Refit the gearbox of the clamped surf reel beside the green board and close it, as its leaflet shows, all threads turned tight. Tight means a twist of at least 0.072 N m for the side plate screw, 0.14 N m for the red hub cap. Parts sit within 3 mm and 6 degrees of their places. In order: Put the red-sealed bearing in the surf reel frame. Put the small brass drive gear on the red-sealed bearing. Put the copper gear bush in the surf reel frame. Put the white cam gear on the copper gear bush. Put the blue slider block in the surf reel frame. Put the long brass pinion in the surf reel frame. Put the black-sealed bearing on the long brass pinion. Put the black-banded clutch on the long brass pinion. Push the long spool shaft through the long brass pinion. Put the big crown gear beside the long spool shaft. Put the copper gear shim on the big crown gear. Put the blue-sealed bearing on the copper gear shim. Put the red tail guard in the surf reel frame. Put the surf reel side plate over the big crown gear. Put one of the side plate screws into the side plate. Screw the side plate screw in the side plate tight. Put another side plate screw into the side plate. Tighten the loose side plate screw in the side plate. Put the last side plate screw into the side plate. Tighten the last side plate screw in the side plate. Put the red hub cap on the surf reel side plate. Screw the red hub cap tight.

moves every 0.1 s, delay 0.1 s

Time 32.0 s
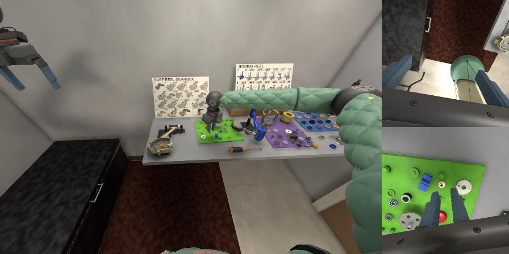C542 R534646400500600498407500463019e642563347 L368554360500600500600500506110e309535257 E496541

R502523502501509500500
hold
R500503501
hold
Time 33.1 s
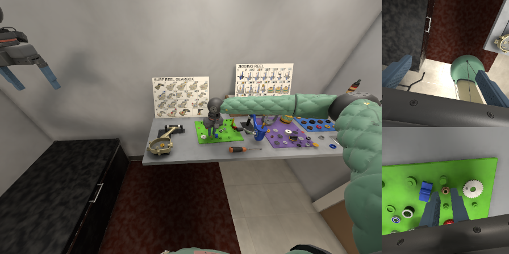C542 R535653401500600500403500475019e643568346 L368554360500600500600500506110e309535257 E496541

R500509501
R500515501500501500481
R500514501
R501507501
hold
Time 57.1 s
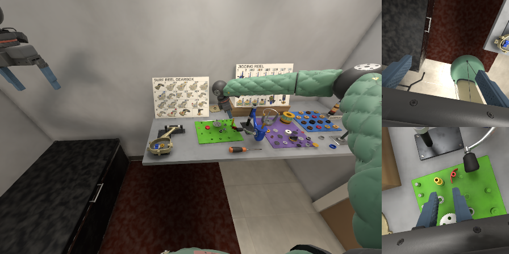C542 R570633424546589500500500400025e637547350 L368554360500600500600500506110e309535257 E496541

R514513507500500497500
R505513503
hold
hold
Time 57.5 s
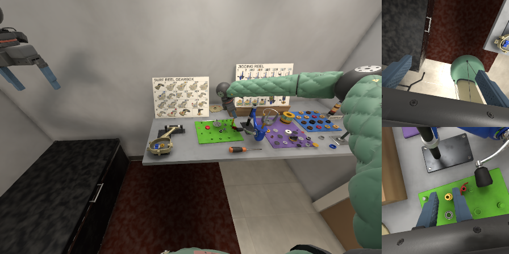C542 R577636428550587500500500400025e638548349 L368554360500600500600500506110e309535257 E496541

R500502500
hold
hold
R501511501
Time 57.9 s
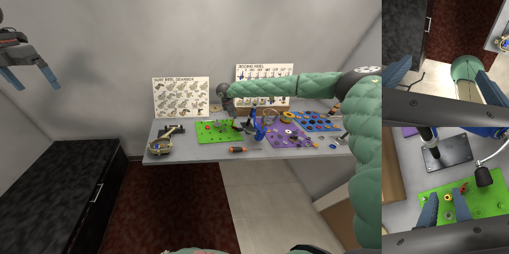C542 R577637427550587500500500400025e638549349 L368554360500600500600500506110e309535257 E496541

R501519501
R501523501
R500520501
R500514500
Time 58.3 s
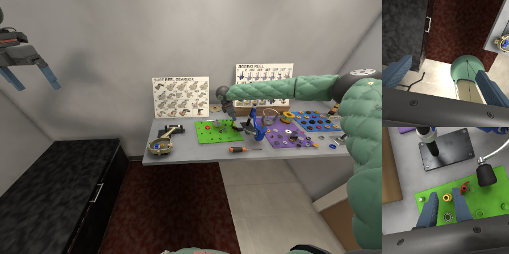C542 R577642427550587500500500400025e637551350 L368554360500600500600500506110e309535257 E496541

hold
R501502501
R501502501500500500475
hold
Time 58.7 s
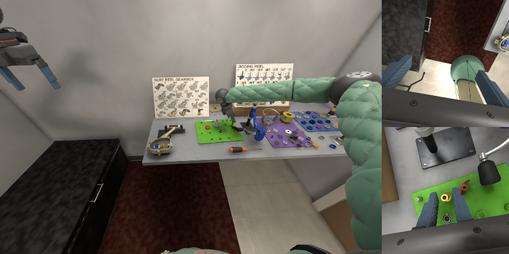C542 R577645427550587500500500400025e637553350 L368554360500600500600500506110e309535257 E496541

hold
hold
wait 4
R501491501
R500481500500500501500
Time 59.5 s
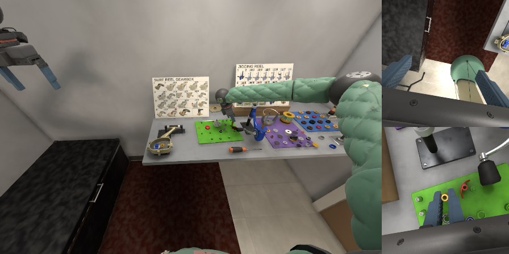C542 R577645427550587500500500400011e637553350 L368554360500600500600500506110e309535257 E496541

R493476497500499509500
R483479491500499516500
R471484482499500521500e523498483
R458492473499499522500e517501487
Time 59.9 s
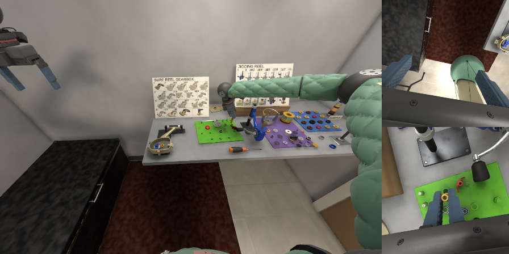C542 R574636425540592501501501400011e642550347 L368554360500600500600500506110e309535257 E496541

R451498468499499522500
R449501467499499521500
R448503466499500522500
R447503466499499523500
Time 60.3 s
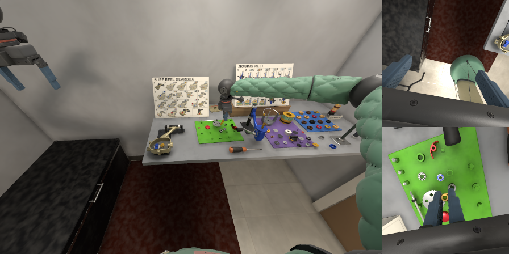C542 R555633413511599501502500400011e648552342 L368554360500600500600500506110e309535257 E496541

R449503467499499523500e512515490
R448502466499499524500e510516491
R448501466498499524500e509517492
R448501466498499524500
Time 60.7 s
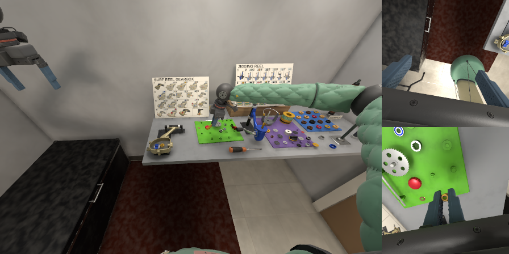C542 R533633399480598500503501400011e651559339 L368554360500600500600500506110e309535257 E496541

R448501466498499524500
R448500466499500524500
R451502467499500524500
R452506468498499524500e501530495
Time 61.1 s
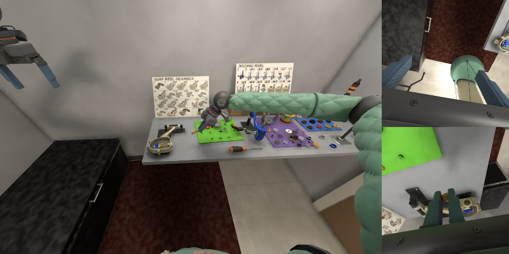C542 R512631386450586498504500400011e653567337 L368553360500600500600500506110e309535257 E496541

R462517475498499524500e501535492
R473528484499499524500
R485536492499499522500
R491536498499499519500
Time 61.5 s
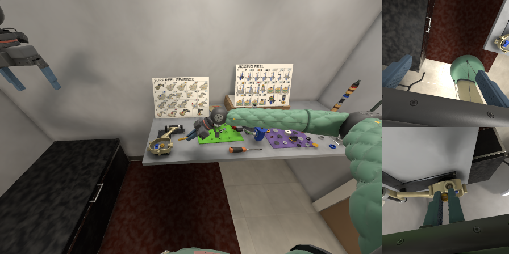C542 R496637375425566496505500400011e653583335 L368555360500600500600500506110e309535257 E496541

R489527500499500512500
R486516500
R489506500
hold
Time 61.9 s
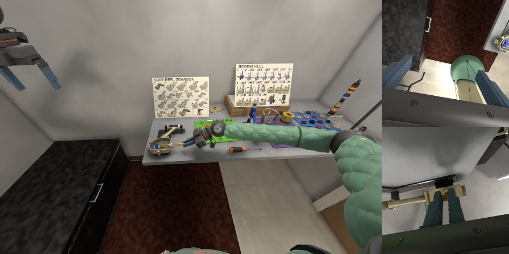C542 R490647374414551495506500400011e651598331 L368554360500600500600500506110e309535257 E496541

hold
hold
hold
hold
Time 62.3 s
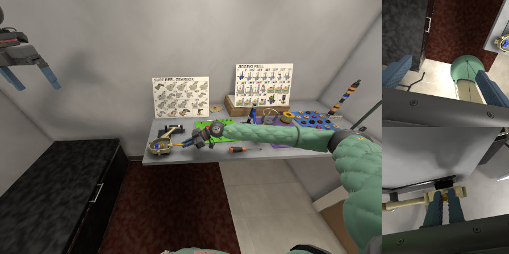C542 R489648374414551495506500400011e651598331 L368554360500600500600500506110e309535257 E496541

R496502501
R492502501
R490501501
R492501501
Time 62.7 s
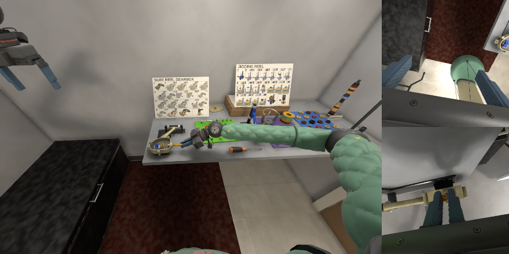C542 R487648374414551495506500400011e649599333 L368554360500600500600500506110e309535257 E496541

R494501501
R495501501
hold
R499502501
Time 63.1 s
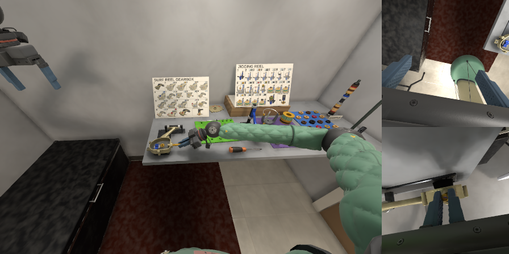C542 R484647374414551495506500400011e647599334 L368554360500600500600500506110e309535257 E496541

hold
hold
R493502500
R486502500e490497510
R483502500e488495512
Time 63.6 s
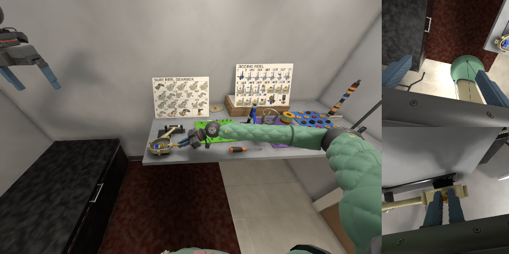C542 R483648374414551495505500400011e646599335 L368554360500600500600500506110e309535257 E496541

R487502500e490496510
R493502500
R499502501
hold
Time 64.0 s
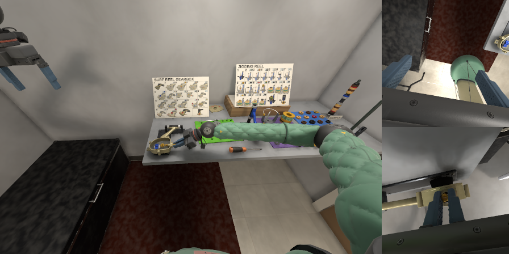C542 R478647373414551496505500400011e642598339 L368554360500600500600500506110e309535257 E496541

hold
R500502501500500500510
R500502501500500500508
hold
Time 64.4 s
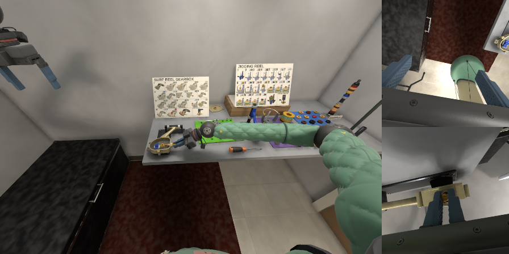C542 R477647373414551496505500400011e642598339 L368554360500600500600500506110e309535257 E496541

hold
R503500502
R510494502
R516488502500500499500
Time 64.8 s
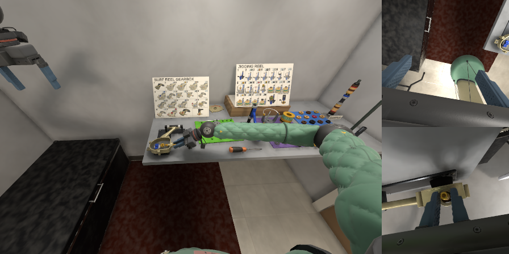C542 R478647374414551495505500400019e642598339 L368554360500600500600500506110e309535257 E496541

R517485504500501493500
R517485508500502487500
R525491518500503483500e505455509
R537498528501504481514
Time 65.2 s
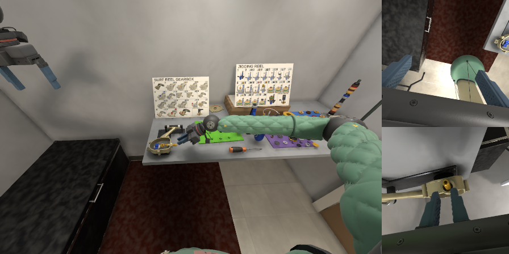C542 R485641376421561497503500400019e645589340 L368554360500600500600500506110e309535257 E496541

R547502535501504478500
R551505537500504476500
R551505537499504475500e501464505
R553505539499505474500
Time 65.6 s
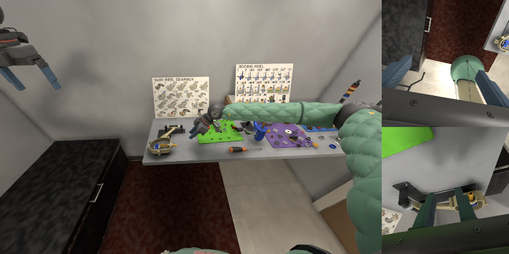C542 R503641389443582502498500400033e648574341 L368554360500600500600500506110e309535257 E496541

R553504539499505474500
R552505537498504475500
R553504537498504475500e489473510
R554503537498504475500e486475511
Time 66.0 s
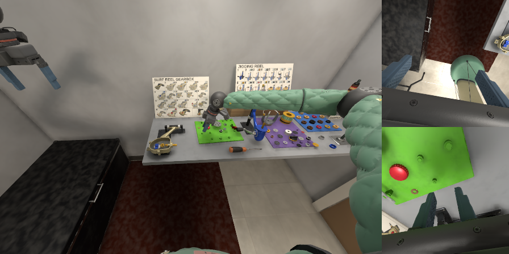C542 R525642404475597502491500400033e646563344 L368554360500600500600500506110e309535257 E496541

R554502537497504474500e484476512 Le499500496
R554503536496504474500e481479513
R554503537496504475500
R550504535496504476500
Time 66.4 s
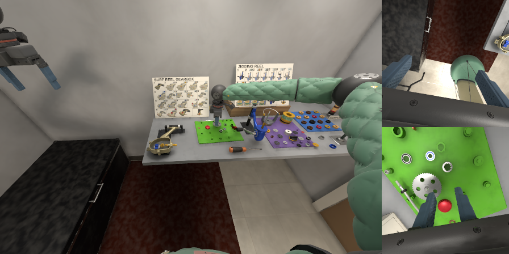C542 R548642419511599498485500401033e639553349 L368554360500600500600500506110e309534257 E496541

R545512531496504475500
R537520524496504476500
R522525514497503482500
R510525506498502488500
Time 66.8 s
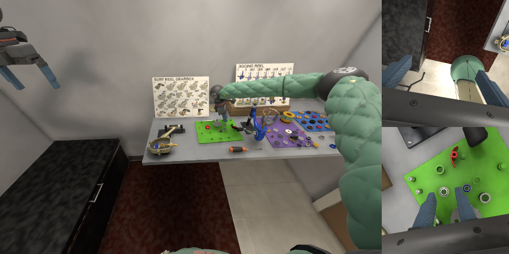C542 R565646430542590491479500402033e629551355 L368554360500600500600500506110e309535257 E496541

R503518501499500494500
R501508500
hold
hold
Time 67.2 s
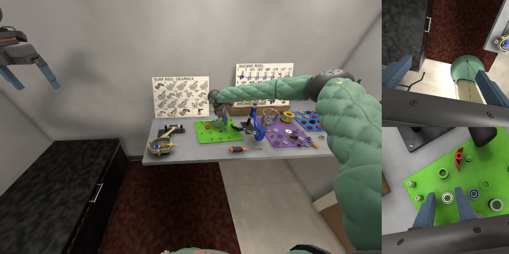C542 R566651430548587489478500402033e623554358 L368554360500600500600500506110e309535256 E496541

hold
hold
R500503502
R500504502
hold
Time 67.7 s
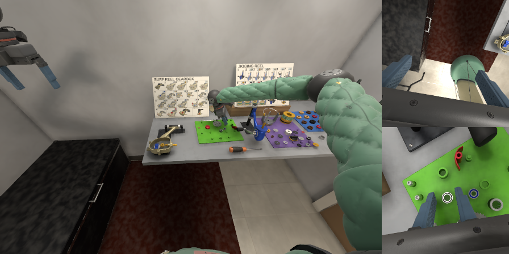C542 R566651430548587489478500402033e623554358 L368554360500600500600500506110e309535257 E496541

hold
hold
R501506500
R501511500
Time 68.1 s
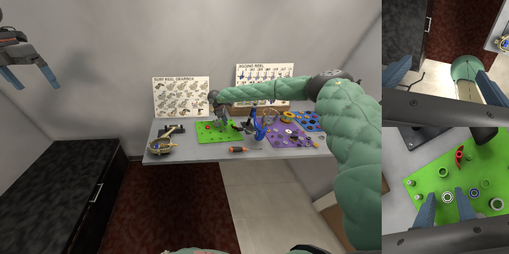C542 R566652430548587489478500402033e623554359 L368554360500600500600500506110e309535257 E496541

R501513500499501499500
R501512501
R501508501500500500500
hold
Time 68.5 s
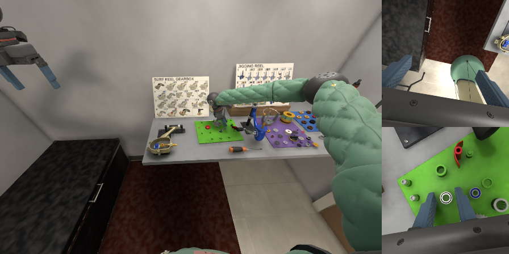C542 R566656430549586488477500403033e622556359 L368554360500600500600500506110e309535256 E496541

hold
R501502501500500500467
hold
hold
